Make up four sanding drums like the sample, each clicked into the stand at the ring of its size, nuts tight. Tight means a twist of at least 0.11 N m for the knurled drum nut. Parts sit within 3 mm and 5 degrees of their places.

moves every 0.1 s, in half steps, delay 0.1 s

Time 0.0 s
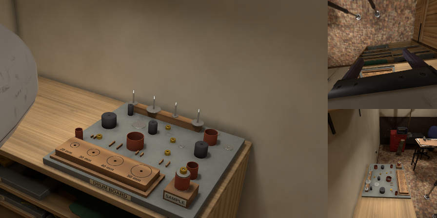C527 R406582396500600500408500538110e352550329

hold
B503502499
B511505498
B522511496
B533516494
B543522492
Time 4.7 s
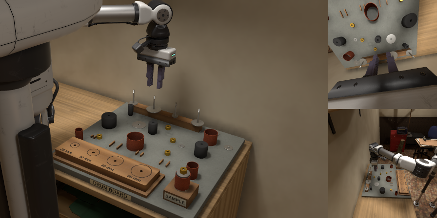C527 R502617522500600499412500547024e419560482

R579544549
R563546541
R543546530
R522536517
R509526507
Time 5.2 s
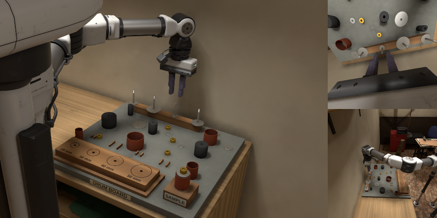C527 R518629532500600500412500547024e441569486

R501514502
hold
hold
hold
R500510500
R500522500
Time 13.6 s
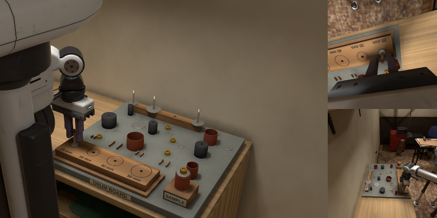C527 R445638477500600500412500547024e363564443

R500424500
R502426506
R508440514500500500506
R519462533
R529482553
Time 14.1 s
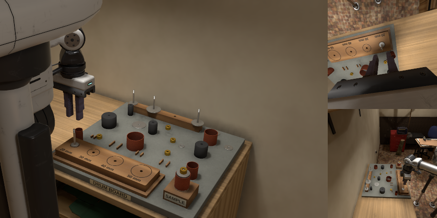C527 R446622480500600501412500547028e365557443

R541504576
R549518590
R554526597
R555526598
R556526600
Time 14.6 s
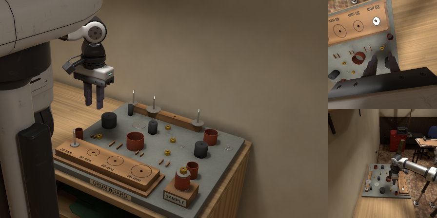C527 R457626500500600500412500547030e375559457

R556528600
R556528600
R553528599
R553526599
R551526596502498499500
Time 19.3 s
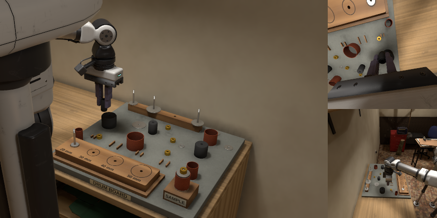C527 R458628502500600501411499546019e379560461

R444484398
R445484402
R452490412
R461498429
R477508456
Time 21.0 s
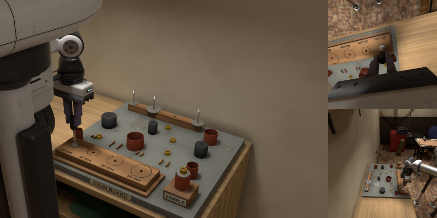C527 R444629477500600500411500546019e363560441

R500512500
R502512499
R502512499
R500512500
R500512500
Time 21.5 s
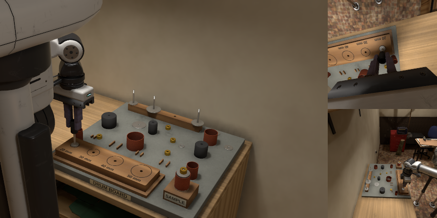C527 R445632477500600500411500546019e363561442

R500512500
R500512500
R500512500
R500512500
R500512500
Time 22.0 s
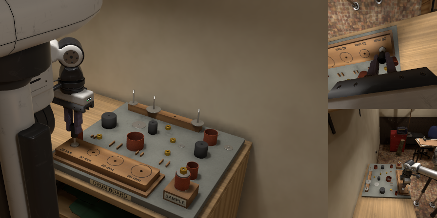C527 R445636477500600500411500546019e363562442

R500512500
R500512500
R500512500
R500512500
R500512500
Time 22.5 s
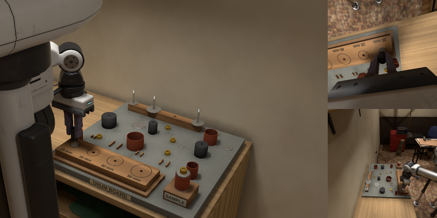C527 R444639477500600500411500546019e363564443

R500512500
R500512500
R500510500
R500506500
R500502500500500500510
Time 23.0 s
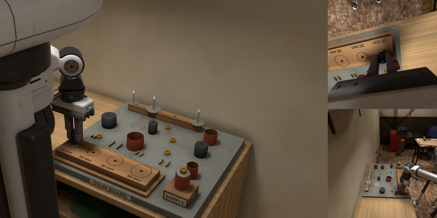C527 R445642477500600500411500546019e363565443

hold
hold
hold
hold
hold
hold
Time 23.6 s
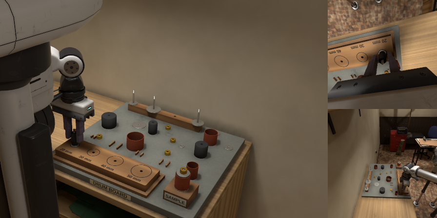C527 R445642477500600500411500546029e363565443

hold
R500484500
R500466500
R500444500
R500434504
R500446520
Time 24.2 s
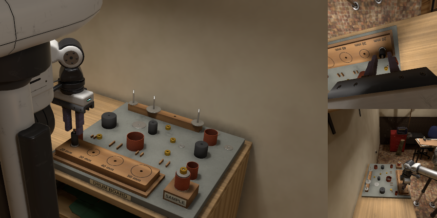C527 R445633477500600500411500546029e363562442

R499472538500500500504
R498506562
R497530575
R497546571
R498550553
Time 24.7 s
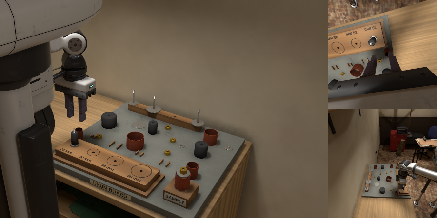C527 R444633491500600500411500546033e366563448

R499542529
R498530512
R499516503
hold
hold
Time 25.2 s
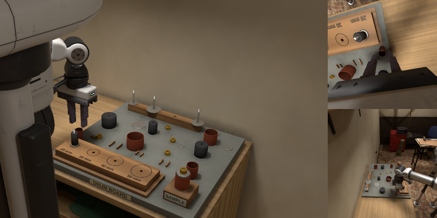C527 R443640495500600500411500546033e367566450

hold
R500514500
R500528500
R502540499
R500540500
R500532500
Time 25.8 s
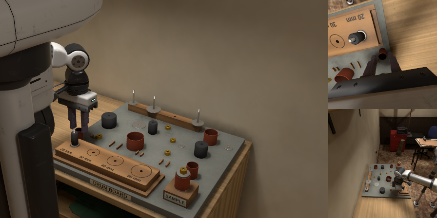C527 R444646495500600500411500546033e367569451

R500522500
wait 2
R500500500
R500500500500500500497
hold
R500500500500500500496
hold
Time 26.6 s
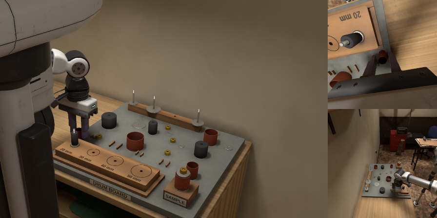C527 R444650495500600500411500546032e368571452

hold
R500500500500500500497
hold
R500500500500500500497
hold
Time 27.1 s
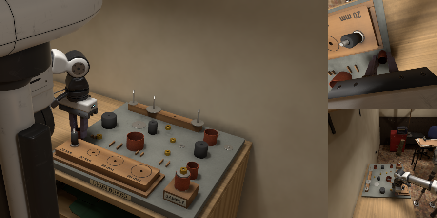C527 R444650495500600500411500546023e368571452

R500500500500500500497
hold
hold
R500500500500500500496
R500500500500500500509
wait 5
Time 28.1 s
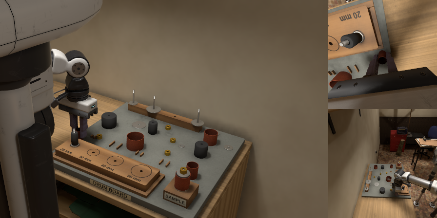C527 R444650495500600500411500546022e368571452

R499490498
R498476496
R500452489
R502434480
R501422462
R502418449
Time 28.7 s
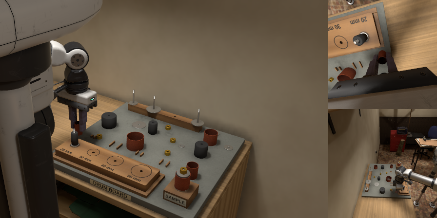C527 R444639492500600501411500546022e366564448

R502422443
R503434445498502501500
R501458452
R501484461498500501500
R501516476
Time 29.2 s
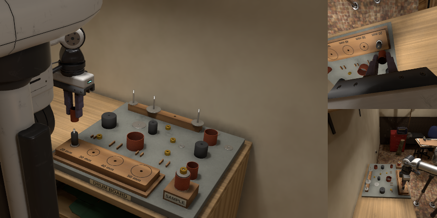C527 R444623480500600501412499547022e364557441

R502536490
R501538497
R500528500
hold
R500504500
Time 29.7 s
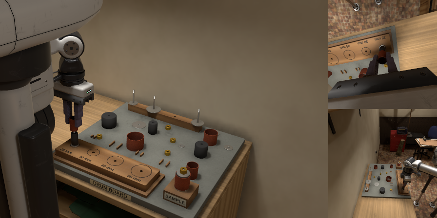C527 R445630477499600500412500547022e363560441

hold
hold
R500502500
R500504500
R500506500
R500510500
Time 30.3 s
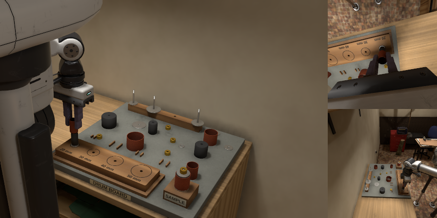C527 R444631477499600500412500547022e363560441

R500512500
R500512500
R500512500
R500512500
R500512500
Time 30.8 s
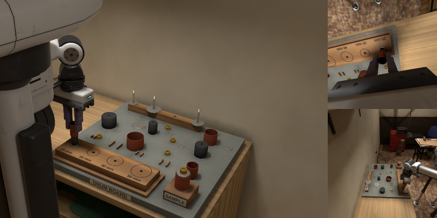C527 R444634477499600500412500547022e363561442

R500512500
R500512500
R500512500
R500512500
R502512499
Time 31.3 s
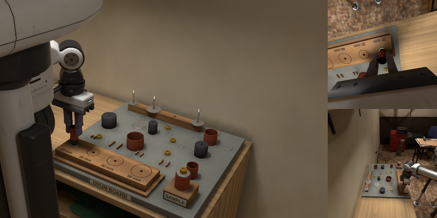C527 R444637477499600500412500547022e363563443

R500510500
R500510500
R500512500
R500514500
R500512500
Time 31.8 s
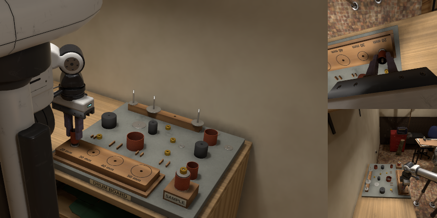C527 R445640477499600500412500547022e363564443

R500508500
R500506500
R500504500500500500510
hold
hold
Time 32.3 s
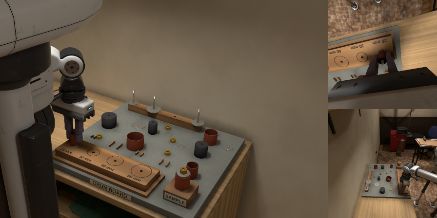C527 R445642477499600500412499547022e363565444

hold
hold
hold
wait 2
R500482500
R500464500
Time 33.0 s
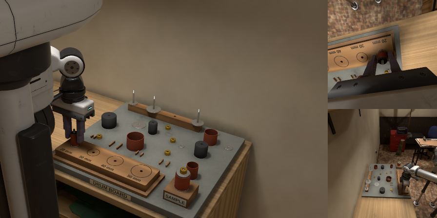C527 R445641477499600500412500547032e363564444

R500444500
R504436500500498500500
R519442505500492500500
R539458510500484500497
R565480516500478500500
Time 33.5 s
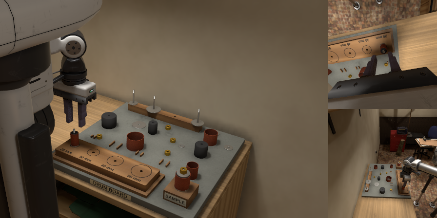C527 R447628477500600500410499543032e364559442

R586498518500478500500
R601510522499478498496
R608516524499478498500
R612518524500478500500
R612518524502478499500
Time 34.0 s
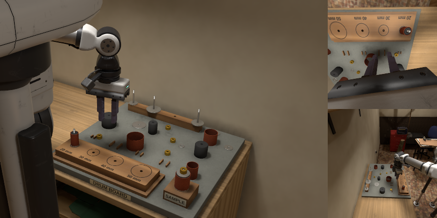C527 R474629483499600499403499523028e387555466

R612516524502478499500
R610516525501478497500
R610516525499480498500
R610518525500480500500
R610518523502478499500
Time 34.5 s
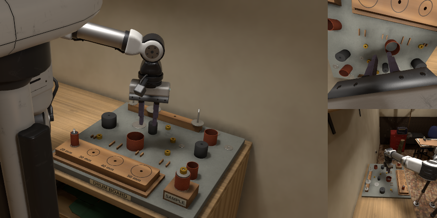C527 R499633489499600499400499506028e409557478

R605518523502478499500
R591518520501478497500
R570522516499480498500
R541522511502486499500
R519520505
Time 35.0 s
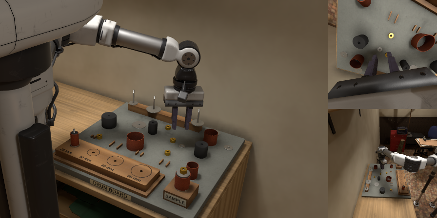C527 R523639494499600500401499486028e436562485

R505512502
hold
hold
hold
R501510502
R502524504
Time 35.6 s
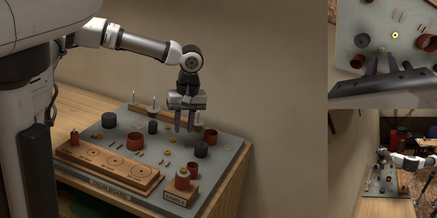C527 R523640495500600501401500486028e436563485

R501538502
R501544502
R500542500
R500536500
R500528500
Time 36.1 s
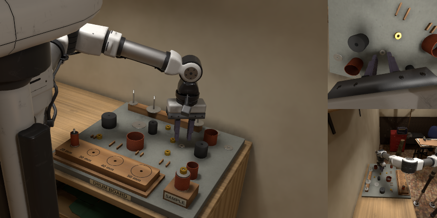C527 R524650495499600500401499486028e438568486

R500522500
R500516500
R500510500
hold
hold
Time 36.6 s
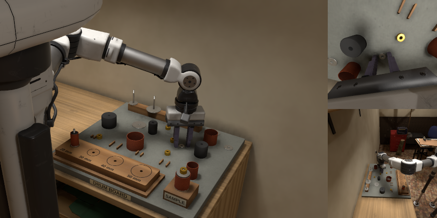C527 R524654495499600500401500486028e438570486

R500500500499500498485
hold
hold
hold
hold
